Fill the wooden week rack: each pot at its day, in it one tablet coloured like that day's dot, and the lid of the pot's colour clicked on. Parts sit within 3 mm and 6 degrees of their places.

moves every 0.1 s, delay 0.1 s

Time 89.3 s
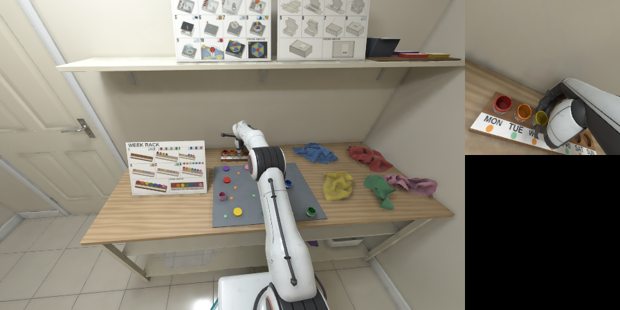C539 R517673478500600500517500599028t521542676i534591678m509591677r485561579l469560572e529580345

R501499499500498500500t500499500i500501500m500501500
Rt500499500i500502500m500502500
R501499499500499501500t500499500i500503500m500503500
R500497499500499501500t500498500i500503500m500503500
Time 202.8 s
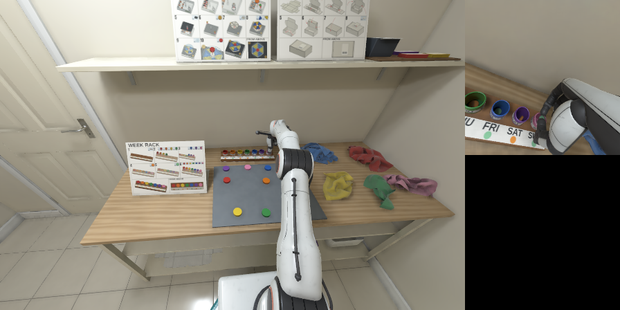C539 R570671481500600500524500597001t524549655i526580657m509563592r485560582l469559574e551583347

R500499499500502500500t500498500
Rt500497500i500503500
R500498499500501500500t500494500i499508500m500499506r500499503l501498503
R500492499500501500500t500494500i498510500m500500508r500500505l501497505
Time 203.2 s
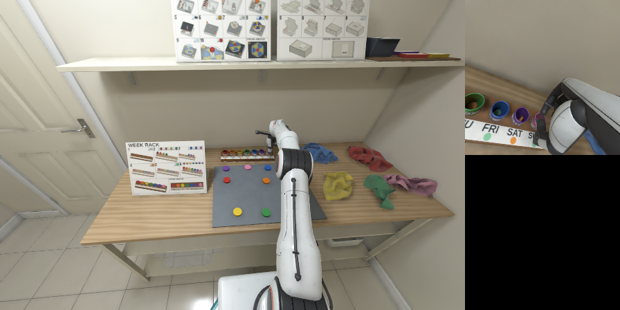C539 R570671481500600500526500596005t524547655i526582657m509563592r485560582l469559574e551583347

R499485498499502500500t501497500m499500509r500499504l501498508
R496475493498505501500t500499500m499500507r500500503
R493470487496508503500m500500503r500500503l500500505
R488468480494511505500i500500499m500500503r500500503
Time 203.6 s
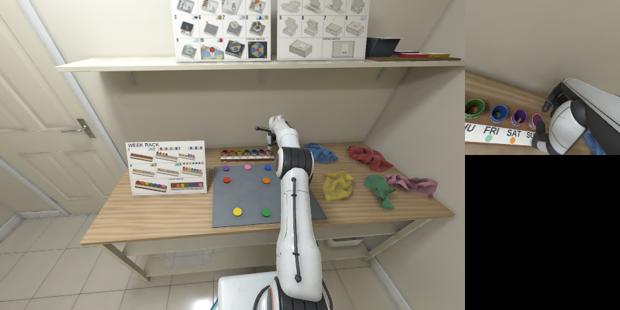C539 R569664479498600498532503595013t524542655i524591657m509562603r486559588l470556582e550581346

R485470475492513506500r500500503
R484471473491514506500r500500503
R486474474491514505500m500500501l501500501
R485474474491515506500r500499502
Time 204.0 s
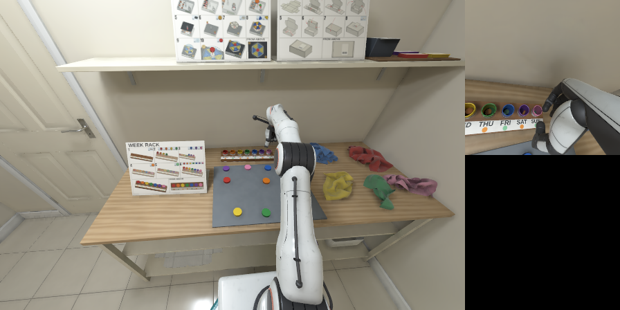C539 R562652469488599489549515586013t524542655i524592656m509562605r486559592l469556584e547573342

R485475474491515506500
R486474474490514506500r500499501
R486475474490514506500
R486473473491514507500
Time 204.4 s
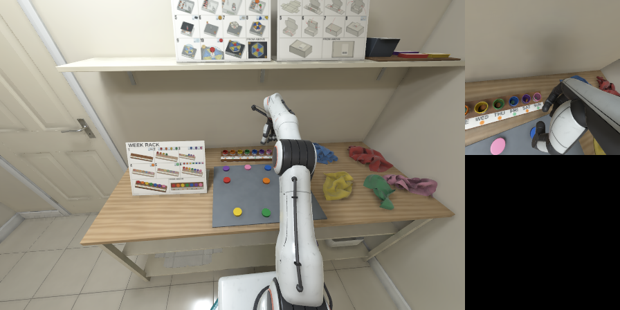C539 R556641458476595482565530570013t524542655i524592656m509562605r486558593l470556585e545569339

R485473471491514507500
R484472471491513506500
R484474472492510505500
R487478476494506503500
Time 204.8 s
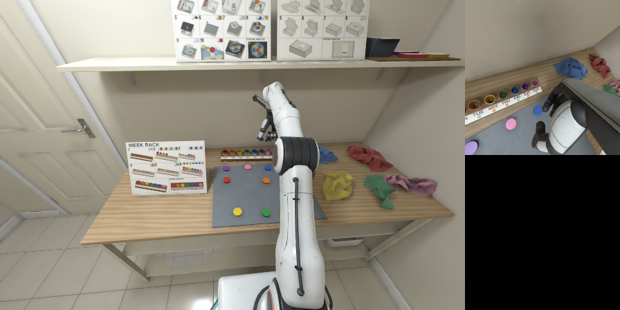C539 R548629446463590478574543551013t524542655i524592656m509562605r486557594l470556585e544565335

R490483481496504502500
R493488487
R496493491
R498497495
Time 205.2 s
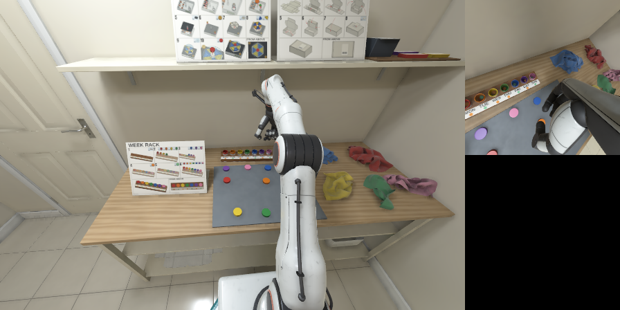C539 R544622440460589477576546546013t524542655i524592656m509562605r486557594l470556585e542560331

hold
hold
hold
hold
hold
